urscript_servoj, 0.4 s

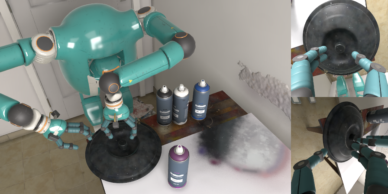R joints 74 98 -57 122 122 -44 -49, 441 -210 91, 13 63 -77, 16 75 64, 61, tips 0 -40 145, 12 38 147, -12 38 147. L joints 120 30 -82 91 91 -84 155, 475 -66 87, 9 1 -100, -38 -92 -4, 63, tips 0 40 145, 12 -40 146, -12 -40 146. Torso joints 390. Camera 1086 -204 817, -69 28 -66, 41 91 -5
servoj([1.2848, 1.7104, -1.0033, 2.1288, 2.1290, -0.7729, -0.8548]) # right
rq_move(131) # right
set_thumb([0.000, -0.040, 0.145]) # right
set_index([0.012, 0.038, 0.147]) # right
set_middle([-0.012, 0.038, 0.147]) # right
servoj([2.0995, 0.5223, -1.4322, 1.5917, 1.5949, -1.4619, 2.7028]) # left
rq_move(128) # left
set_thumb([0.000, 0.040, 0.145]) # left
set_index([0.012, -0.040, 0.146]) # left
set_middle([-0.012, -0.040, 0.146]) # left
set_torso([0.390])

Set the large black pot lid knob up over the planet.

servoj([1.2766, 1.6863, -1.0720, 2.1030, 2.1266, -0.7221, -0.9139]) # right
rq_move(130) # right
set_thumb([0.000, -0.040, 0.146]) # right
set_index([0.012, 0.039, 0.147]) # right
set_middle([-0.012, 0.039, 0.147]) # right
servoj([2.0478, 0.5007, -1.4661, 1.5880, 1.5393, -1.4174, 2.7154]) # left
rq_move(148) # left
set_thumb([0.000, 0.035, 0.145]) # left
set_index([0.012, -0.035, 0.146]) # left
set_middle([-0.012, -0.035, 0.146]) # left
